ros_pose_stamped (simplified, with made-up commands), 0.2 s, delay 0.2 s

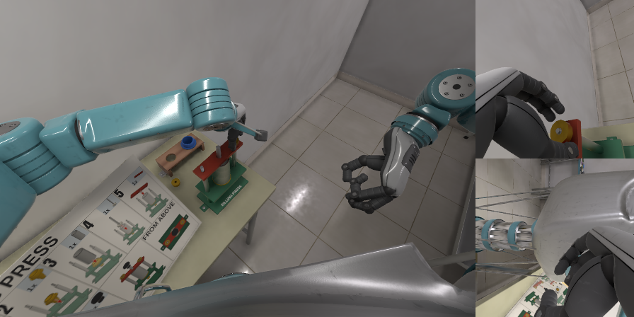R 255 -251 253, 19 63 -75, -94 34 5, 13, tips 17 27 106, 17 67 108, 6 43 74. L 457 -69 210, 0 0 -100, -93 36 0, 39, tips 15 -19 124, 24 -73 126, 7 -74 125. Base. Camera 111 -13 624, 56 -10 -82, -18 -98 0
right_pose: {position: {x: 0.2553, y: -0.2505, z: 0.2531}, orientation: {x: -0.530, y: 0.771, z: 0.223, w: 0.274}}
right_gripper: {position: 0.0133}
right_thumb: {thumb_x: 0.0167, thumb_y: 0.0268, thumb_z: 0.1062}
right_index: {index_x: 0.0173, index_y: 0.0670, index_z: 0.1076}
right_middle: {middle_x: 0.0065, middle_y: 0.0432, middle_z: 0.0739}
left_pose: {position: {x: 0.4570, y: -0.0695, z: 0.2104}, orientation: {x: 0.564, y: -0.826, z: 0.001, w: 0.003}}
left_gripper: {position: 0.0394}
left_thumb: {thumb_x: 0.0152, thumb_y: -0.0192, thumb_z: 0.1243}
left_index: {index_x: 0.0239, index_y: -0.0734, index_z: 0.1256}
left_middle: {middle_x: 0.0065, middle_y: -0.0738, middle_z: 0.1252}
base: {forward: 0.0000, left: 0.0000, turn_left: 0.000}

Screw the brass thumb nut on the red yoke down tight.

right_pose: {position: {x: 0.2551, y: -0.2502, z: 0.2530}, orientation: {x: -0.530, y: 0.771, z: 0.223, w: 0.274}}
right_gripper: {position: 0.0135}
right_thumb: {thumb_x: 0.0160, thumb_y: 0.0269, thumb_z: 0.1062}
right_index: {index_x: 0.0172, index_y: 0.0668, index_z: 0.1076}
right_middle: {middle_x: 0.0065, middle_y: 0.0432, middle_z: 0.0741}
left_pose: {position: {x: 0.4568, y: -0.0655, z: 0.2077}, orientation: {x: 0.564, y: -0.826, z: -0.001, w: 0.004}}
left_gripper: {position: 0.0389}
left_thumb: {thumb_x: 0.0155, thumb_y: -0.0198, thumb_z: 0.1242}
left_index: {index_x: 0.0239, index_y: -0.0743, index_z: 0.1256}
left_middle: {middle_x: 0.0065, middle_y: -0.0739, middle_z: 0.1252}
base: {forward: -0.0002, left: 0.0001, turn_left: 0.000}
